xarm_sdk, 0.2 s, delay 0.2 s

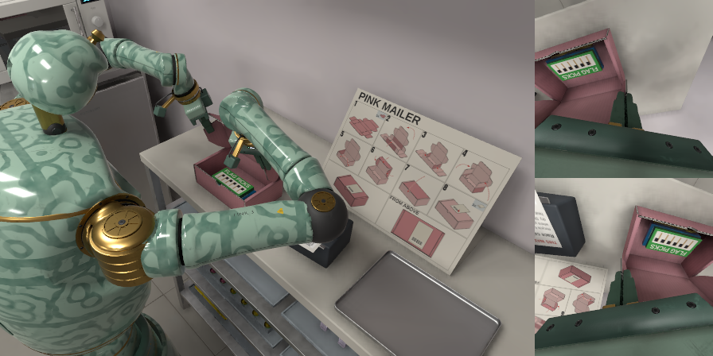R 489 -122 154, 38 6 -92, -44 89 -12, 2. L 485 108 156, 37 -4 -93, 43 89 14, 2. Base. Camera -44 -702 775, 52 56 -65, 73 -68 0
right.set_servo_cartesian([488.6, -121.9, 154.4, -172.4, 21.3, -151.1])
right.set_gripper_position(14)
left.set_servo_cartesian([484.5, 107.7, 156.0, 171.7, 20.5, 151.3])
left.set_gripper_position(14)
base.move(0.0, 0.0, 0.0)

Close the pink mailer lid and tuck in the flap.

right.set_servo_cartesian([489.3, -109.4, 154.6, -177.5, 22.8, -169.0])
right.set_gripper_position(0)
left.set_servo_cartesian([487.0, 96.7, 155.0, 176.8, 22.6, 169.2])
left.set_gripper_position(0)
base.move(0.1, -0.1, 0.0)
